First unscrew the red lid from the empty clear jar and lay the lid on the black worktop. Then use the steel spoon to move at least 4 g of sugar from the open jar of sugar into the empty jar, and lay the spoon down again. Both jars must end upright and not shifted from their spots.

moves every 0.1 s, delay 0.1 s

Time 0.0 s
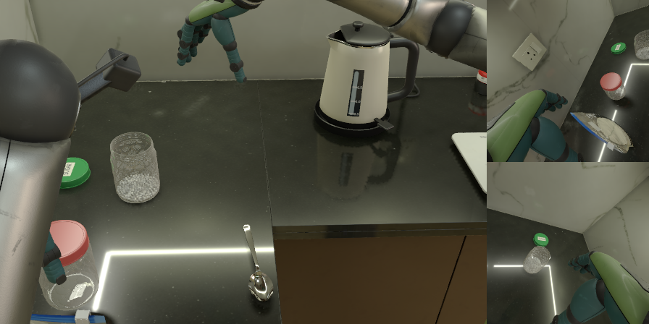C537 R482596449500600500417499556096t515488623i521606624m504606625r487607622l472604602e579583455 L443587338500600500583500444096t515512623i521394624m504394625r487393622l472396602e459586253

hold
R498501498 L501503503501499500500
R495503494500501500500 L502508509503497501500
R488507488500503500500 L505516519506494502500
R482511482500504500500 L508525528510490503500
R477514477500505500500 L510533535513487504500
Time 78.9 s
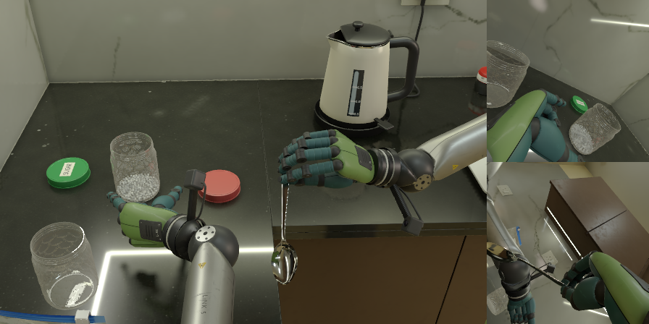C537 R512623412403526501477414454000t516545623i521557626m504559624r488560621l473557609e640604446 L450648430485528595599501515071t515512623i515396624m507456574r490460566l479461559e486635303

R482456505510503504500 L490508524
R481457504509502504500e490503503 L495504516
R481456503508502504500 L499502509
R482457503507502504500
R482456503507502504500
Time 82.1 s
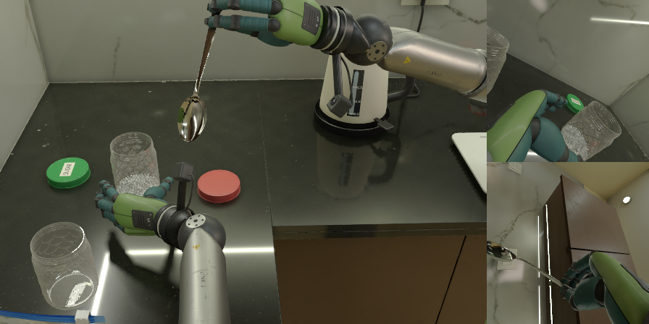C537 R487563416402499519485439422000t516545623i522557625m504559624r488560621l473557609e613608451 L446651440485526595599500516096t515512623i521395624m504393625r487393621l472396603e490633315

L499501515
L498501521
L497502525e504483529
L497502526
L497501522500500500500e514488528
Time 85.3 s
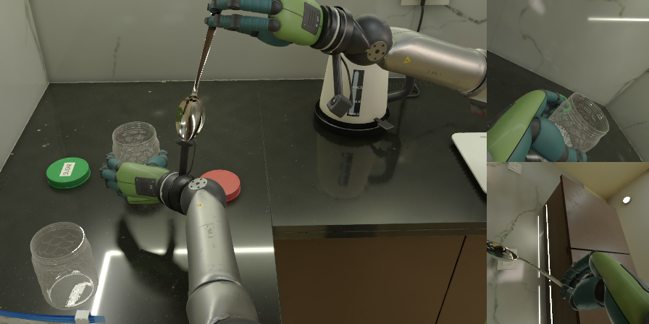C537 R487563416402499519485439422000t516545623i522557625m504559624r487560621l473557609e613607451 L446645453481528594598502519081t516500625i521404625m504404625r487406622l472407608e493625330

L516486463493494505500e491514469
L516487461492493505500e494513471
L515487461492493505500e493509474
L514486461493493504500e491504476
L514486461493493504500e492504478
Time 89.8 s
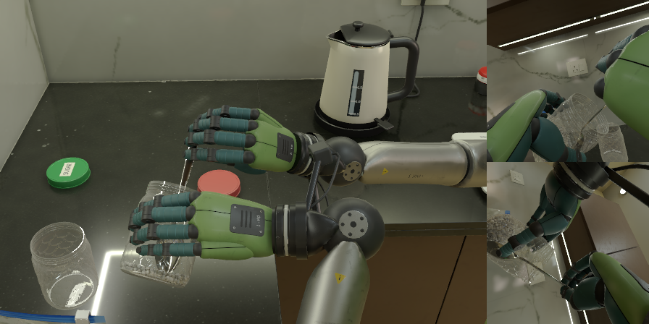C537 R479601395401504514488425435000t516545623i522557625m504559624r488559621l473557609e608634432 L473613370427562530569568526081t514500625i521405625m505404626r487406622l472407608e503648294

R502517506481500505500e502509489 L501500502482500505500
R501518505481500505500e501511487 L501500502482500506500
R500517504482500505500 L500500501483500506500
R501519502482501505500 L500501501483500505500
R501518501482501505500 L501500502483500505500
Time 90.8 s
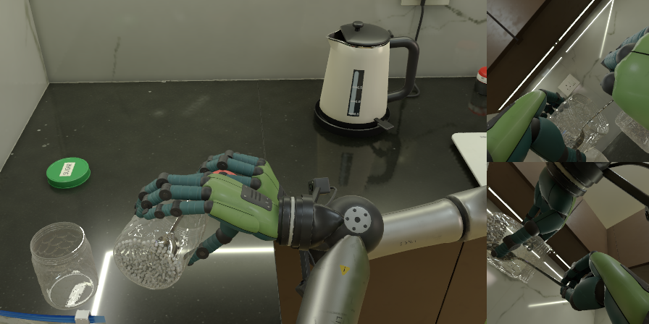C537 R480620399401494515506400498000t516545623i522557625m504559624r488559621l473557609e607645417 L473614371417555492555580478081t514500625i521405625m505404626r487406622l472407608e504648297

R499513499486500504500 L500499500497500501500
R500510500488500503500
R501508501491500502500
R501507502492500502500 L501500500501500500500t503451492m500513499
R500506502492500502500 L500500500502500500500
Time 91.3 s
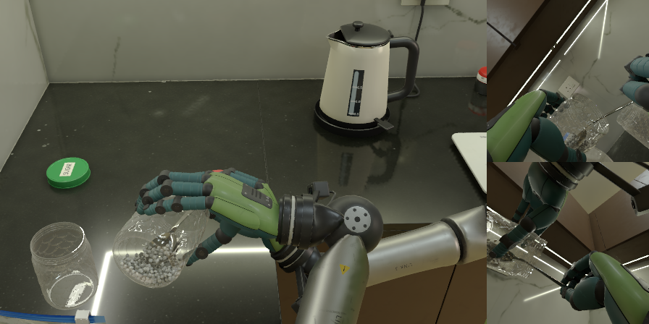C537 R480626399402491517512403520000t516545623i522557625m504559624r488559621l473557609e605649411 L473613371416553490554580474081t515500625i521405625m505404626r487406622l472407608e504647297

R501504504493501502500 L500500500503500499500
R502502506494501502500 L500500499505500498500
R503500510496500501500 L500500499507500498500
R503498513497500501500 L500499499509500498500
R504496515498500501500 L500499499510500497500
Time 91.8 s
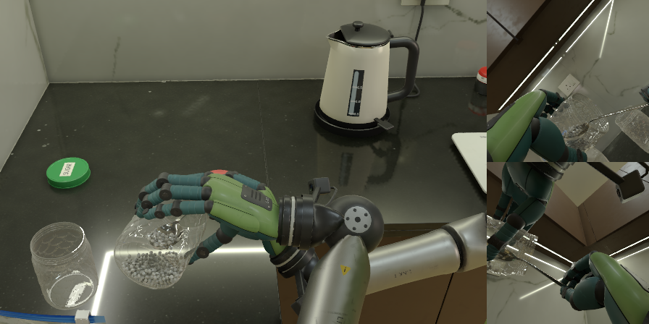C537 R481628402402490518515406532000t516545623i522557625m504559624r488559621l473557609e605649409 L473613371417556494556581480081t516500625i521404625m504404625r487406622l472407608e505648297

R504495515 L500499499510500497500
R505495518499500500500e507497507 L500500499509500497500
R505494520e508496508 L500500499509500498500
R506493522500500500500e509494512 L500500499508500498500
R507491523501500500500 L500500500507500498500
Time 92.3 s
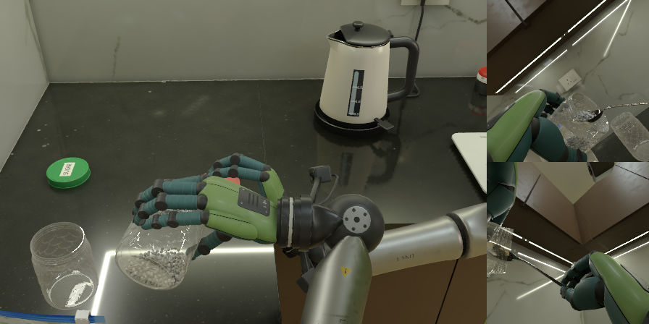C537 R484626411402490518516407534000t516545623i522557625m504559624r488559621l473557609e608647413 L473613370420560505560580495081t516500625i521404625m504404625r487406622l472407608e507649296

R507490523 L500499500507500498500
R506489523501500500500 L500499499507500498500
R506488522 L500500499507500498500
R506487520501500500500 L500500499507500498500e500500498
R505489516 L500500500506500498500
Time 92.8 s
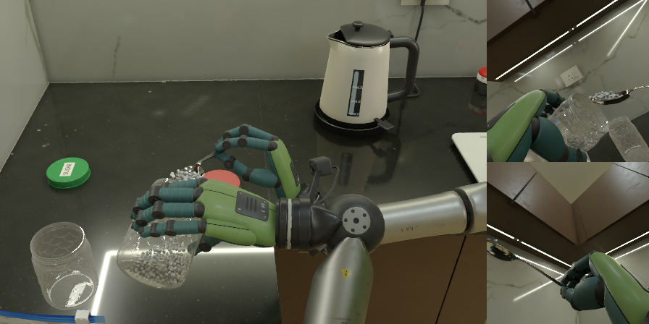C537 R487620424402490518516407532000t516545623i522557625m504559624r488559621l473557609e613642421 L473613370423562513563578506081t516500625i521404625m504404625r487406622l472407608e509650296

R503492511 L499500500504500499500
R501496506500501500500
R500498502
hold
hold
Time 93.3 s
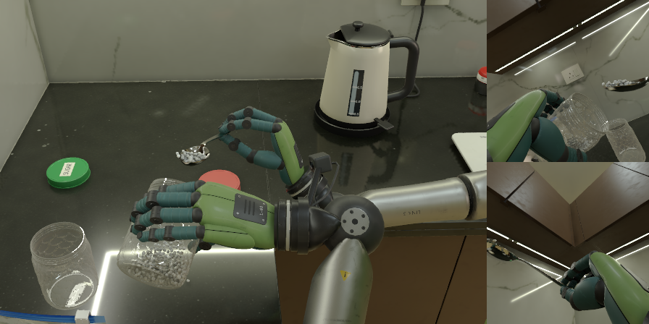C537 R488617429402490518516406531000t516545623i522557625m504559624r488559621l473557609e615640424 L473613371424562517564576511081t516500625i521404625m504404625r487406622l472407608e509650295

hold
hold
hold
hold
hold
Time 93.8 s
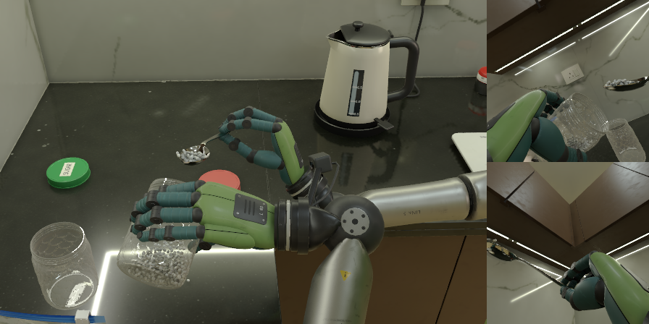C537 R489617429402490518516406531000t516545623i522557625m504559624r488559621l473557609e615640424 L473613371424562517564576511081t516500625i521404625m504404625r487406622l472407608e509650295

hold
R496501500
R492501500 Lt500452492
R485501499
R479503500501501499500
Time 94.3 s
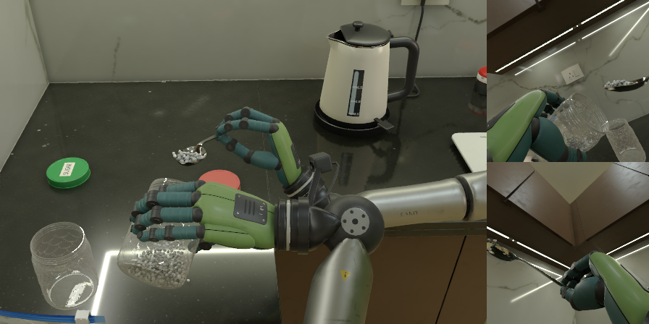C537 R487617429402489518516406531000t516545623i522557625m504559624r488559621l473557609e613641424 L473613371424562517564576511081t516500625i521404625m504404625r487406622l472407608e509650295

R472503500
R468504499501501500500 L500500500501500500500
R466504499501501500500 L500500499503500499500
R467504500501501499500 L500500499506500498500
R467504500501501499500 L500499499510500497500
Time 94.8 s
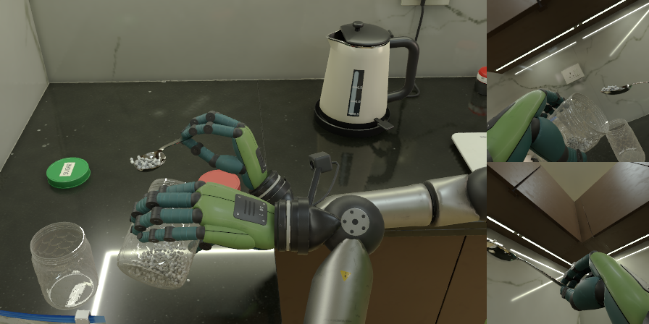C537 R471619429403489520516406529000t516545623i522557625m504559624r488559621l473557609e598642421 L473613370424562518565575512081t516500625i521405625m504404625r487406622l472407608e510650295

R466504499501502499500 L500500499513500496500
R467504499 L500500498515500496500
R467504499501501500500 L500500498516500496500
R468504500502501499500 L499501499516500495500e505503495
R469503500502501499500 L499500499517500495500
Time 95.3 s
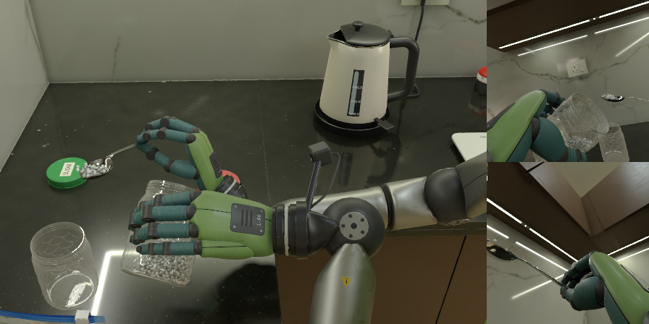C537 R453621428403490521516405526000t516545623i522557625m504559624r488559621l473557609e579640417 L473613370428561533569566529081t516500625i521405625m504404625r487406621l472407608e514652294

R475502500504501498500e474487500 L500500498517500495500
R482501501508501497500 L500501498517500495500
R490500502511501495500 L499501498517500495500
R495499501513501495500 L500501498517500495500
R499497501515500494500 L500500499517500495500
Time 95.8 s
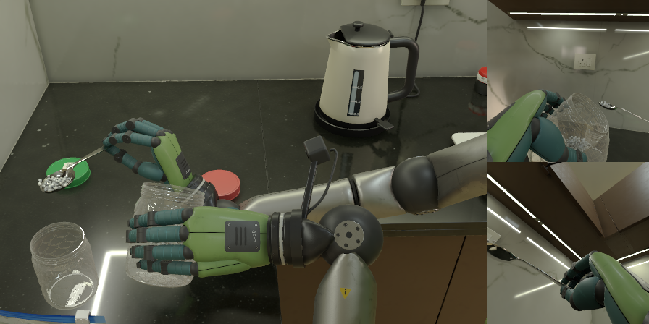C537 R441622428403492522512402514000t516545623i522557625m504559624r488559621l473557609e567634418 L473614370434554552575546548081t515500625i521405625m504404625r487406621l472407608e518654291

R499497500516500494500 L500501499517500495500t502452492e507502493
R499496498517500494500 L500501499517500495500e506502492
R499496496517499494500 L500502498517500495500e506502491
R498495496518499493500 L500501499517500496500e500501490
R496493494519498493500 L500501499516500496500e492499490
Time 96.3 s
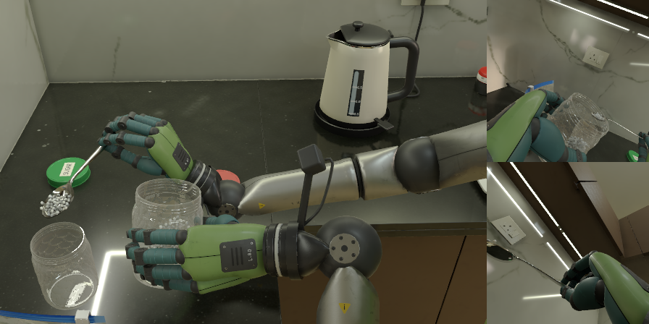C537 R441620428402496520501401484000t516545623i522557625m504559624r488559621l473557609e569629425 L473614370438540568578521559081t515500625i521405625m504404625r487406621l472407608e522655287

R494490491521497493500 L499501499514500496500e495499492
R493487489523496493500 L500501500512500496500e501500494
R491485486524496492500e496470522 L500501500508500497500e499500496
R490484484525495492500e492461524 L500500499504500499500e494499497
R489483480526495492500e489455522 L500500499502500500500e495499498
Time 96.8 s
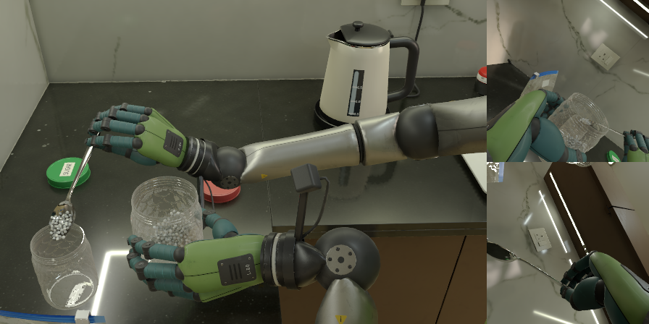C537 R437615422401502515490417445000t516545623i522557625m504559624r488559621l473557609e569617436 L473614370440527576579501562081t515500625i521405625m504404625r487406621l472407608e521655283

R490484478527495493500e488455518 L500500500
R491485474527496493500e487455514
R491487472527497493500e487458509
R491488469527498493500e486460505 Lt503452492
R492490468527498493500
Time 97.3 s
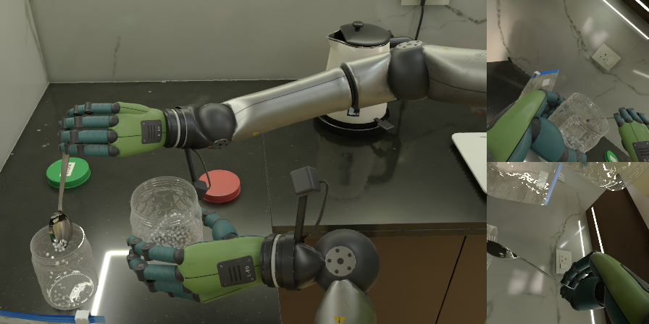C537 R431607409401508511487456411000t516545623i522557625m504559623r488559621l473557609e563594444 L473614370440525576579500562081t515500625i521405625m504404625r487406621l472407608e519655283

R493493468527499493500
R494496469525500494500
R495497475519500495500
R497494486512499497500
R501489501501499500500
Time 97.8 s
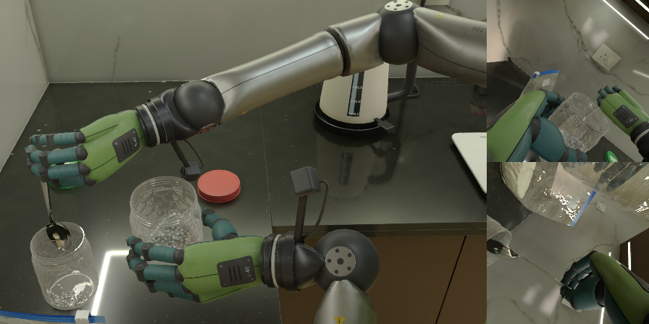C537 R428604393402513515485502401000t516545623i522557625m504559623r488559620l473557609e554578442 L473614370440525576579500562081t516500625i521404625m504404625r487406621l472407608e519655283

R504484515490500502500
R505482525484500503500
R505481527482500504500
R504485521486500503500
R503491514491500502500
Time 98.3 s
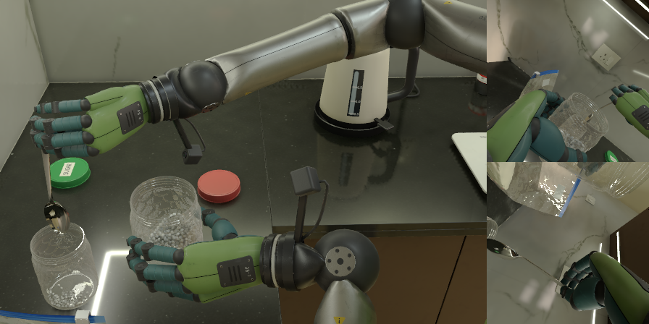C537 R429596400402512513486486402000t516545623i522557625m504558623r488558620l473557609e558574445 L473614370440525576579500562081t516500625i521404625m504404625r487406621l472407608e519655283

R501496506496500501500
hold
hold
hold
hold
R506499502498501499500
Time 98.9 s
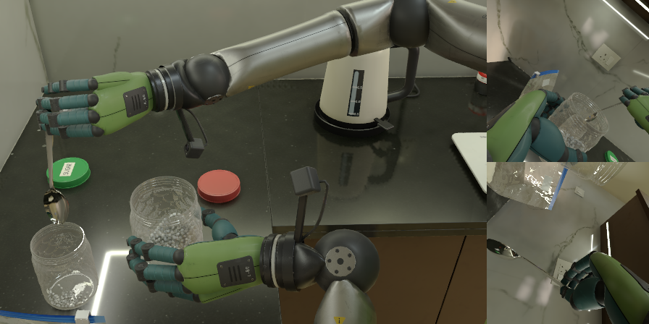C537 R430593404401512511486478403000t516545623i522557625m504558623r488558620l473557609e560574446 L473614370440525576579500562081t516500625i521404625m504404625r487406621l472407608e519655283

R512498505496502498500
R522496510493503496500e524507513
R532495514490504493500e534507517
R541494518488505491500
R545493519487506490500
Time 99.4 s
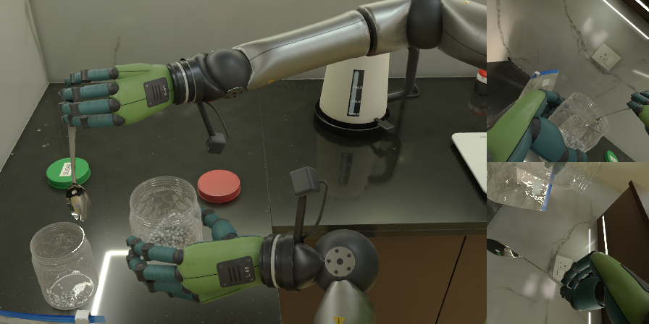C537 R439592408403519514480470407000t516545623i522557625m504558623r488558620l473557609e569577452 L473614370440525576579500561081t516500625i521404625m504404625r487406621l472407608e519655283

R546492519486506490500
R546494520486506490500
R544499518485507490500 Lt501452492i500526500
R540506513485507490500
R535516507484507489500e533540494
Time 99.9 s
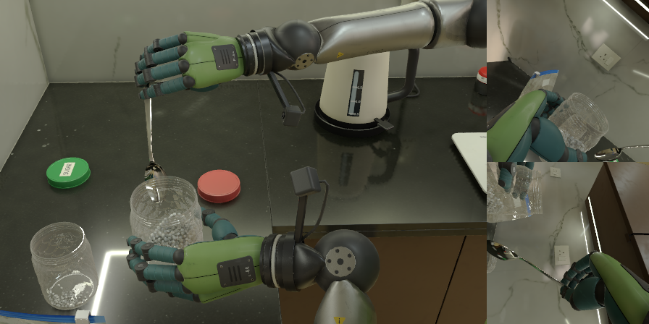C537 R464590419411541518462452421000t516545623i522557625m504558623r488558620l473557609e595582459 L473614370441525576579500561081t516500625i521404625m504404625r487406621l472407608e519655282

R530525503483508488500e526548489
R525535499482508487500e521551484
R522540497482509487500e517550480
R520542494482509487500e514550475
R517543492483508488500e512550471
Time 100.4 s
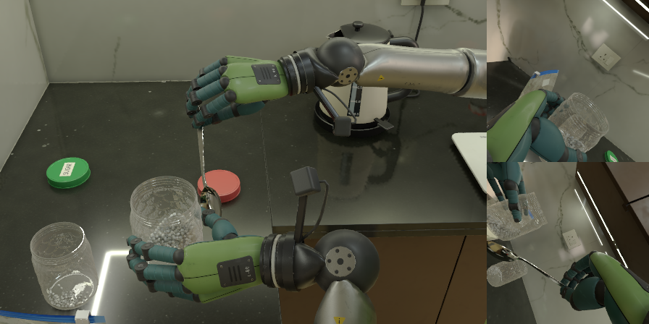C537 R481606420426566512440442446000t516545623i522557625m504558623r488558620l473557609e610607452 L473614370441525576579500561081t516500625i521404625m504404625r487406621l472407608e519655283

R513545490483508488500e507550465
R510547488483508488500e503551459
R507547487484508488500e500550453
R505548486484507488500e497547448
R504547487485507489500t499515494i499485494m499498499r501496498e496542445
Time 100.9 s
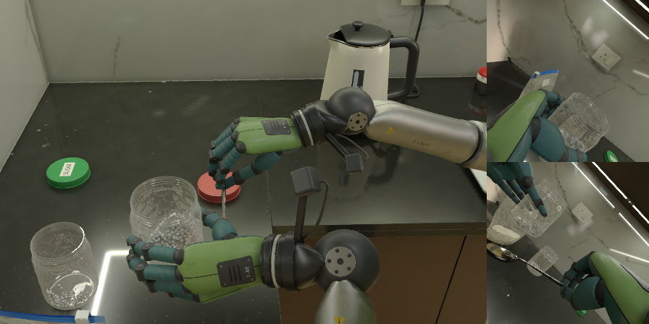C537 R489632414444583498420445475000t516544623i522557625m504558623r488558620l473557609e614634432 L473614370440525576579500562081t516500625i521404625m504404625r487406621l472407608e519655283

R504547487486507490500e495537443
R503542490490505492500e495528448
R502537492492504494500t499517493r500498499l500499500e495521454
R501529496t500519492i498487495m500499500e496514464
R501524498499501498500e497509473
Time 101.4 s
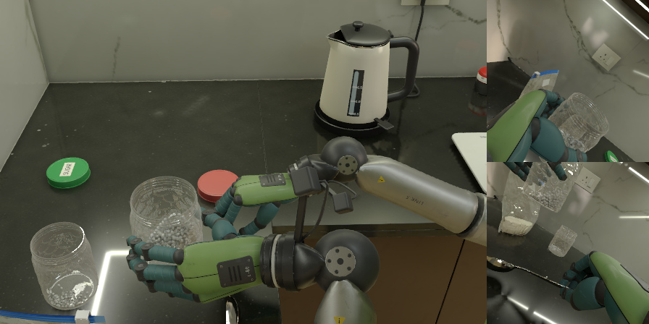C537 R491656408457589483410456496000t515543624i523555624m503559623r488558620l473557609e612651403 L473614370440525576579500562081t516500625i521404625m504404625r487406621l472407608e519655283

R500517500500500499500e499505485
R500513500t501519492i497487494m501497499r501497499e501502494
R500508500
R500504500t501515494i498490496m500498500r500498499
R500502500t501505498i501497499m499500500r499500500
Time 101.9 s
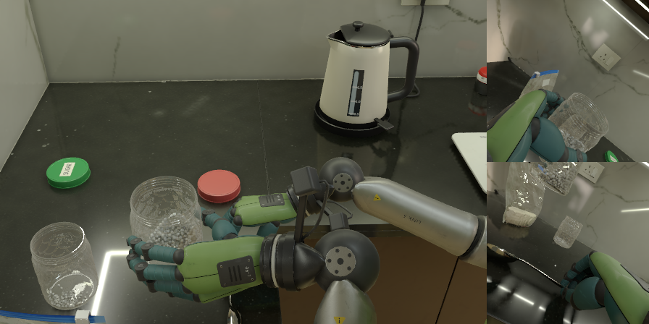C537 R492665407458589482410457497000t514543624i521555625m504557623r489558620l473556609e611654396 L473614370440525576579500562081t516500625i521404625m504404625r487406621l472407608e519655283

Rt501500500i501501500m499502500r499501500l500501500
Rt500499500i501501500m500503500r500502500l500502500
Rt500499500i501502500m500503500r500503500l500503500
Rt500498500i501502500m500503500r500503500l500503500
Rt500492500i501506500m500506501r500506501l500507500
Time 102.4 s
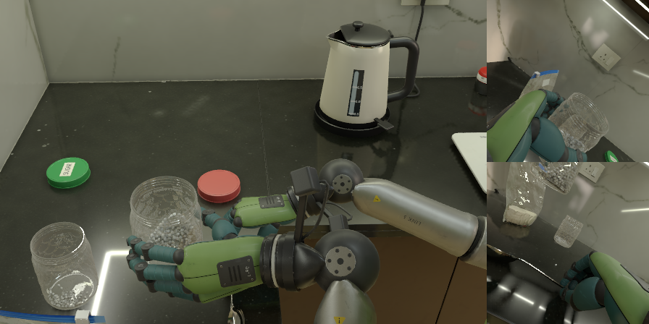C537 R492665407458589482410457497003t515541624i522557625m503560624r488560620l473558609e611654396 L473614370440525576579500562081t516500625i521404625m504404625r487406621l472407608e519655283

Rt500482500i500513500m500512501r500512501l499511500
Rt500480499i499510500m501509501r500509501l500511500
Rt500481500i499505501m501504501
Rt499483501m501499501r500499500
Rt499485501i499499500m500497500r500497500
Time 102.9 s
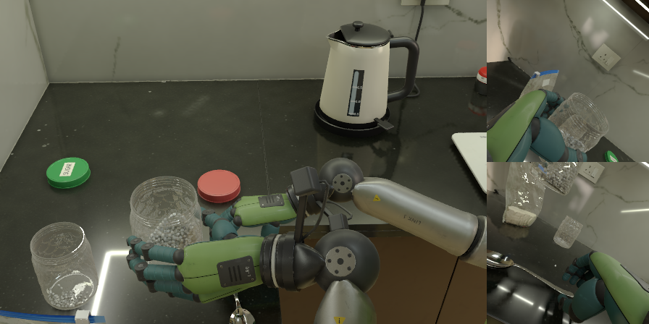C537 R491665407458589482410457497027t516529622i522570625m504571625r488572621l472571609e611654396 L473614370440525576579500562081t516500625i521404625m504404625r487406621l472407608e519655283

Rt499486502m500498500
Rt499486503
hold
Rt499487503
R501505500
